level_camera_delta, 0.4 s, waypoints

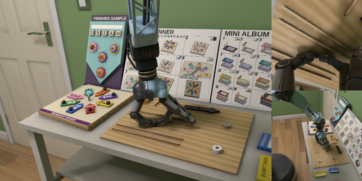R 29 477 786, 7 100 0, 100 -7 -3, 12, tips 0 -20 158, 30 119 162, 0 16 160, -30 124 157. Camera 495, -3 40 92, 100 8 0

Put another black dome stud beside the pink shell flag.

R500500500500501500488t500503500i500505496m500495499r500500500
